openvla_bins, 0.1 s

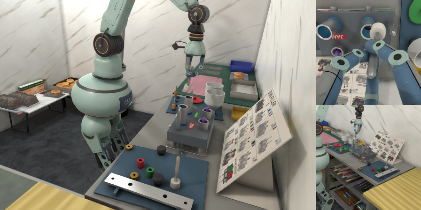R 154 -140 974, -5 91 41, 77 -22 60, 3, tips 0 -2 145, 15 -6 148, 0 10 147. Base. Camera 543, 5 -91 -41

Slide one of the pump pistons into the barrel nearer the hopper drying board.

129 131 127 124 132 121 78 128 128 128 127 128 127 128 128 128 128 128 128
